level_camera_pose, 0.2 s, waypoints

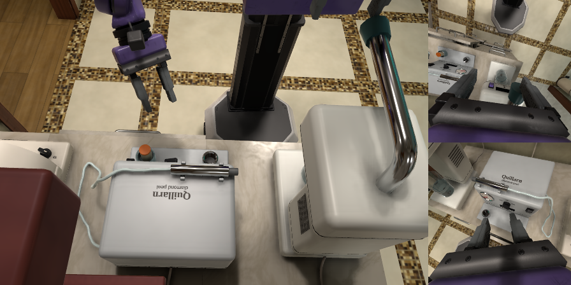R -85 543 375, 31 77 -56, -87 -1 -50, 44. L 245 364 453, 0 100 0, 100 0 6, 94. Camera 784, 5 89 46, 100 -5 0
R479636344531577444413499450044 L561591363500600500600500506094

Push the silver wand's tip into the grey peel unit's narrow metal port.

R482636338541578452425498433044
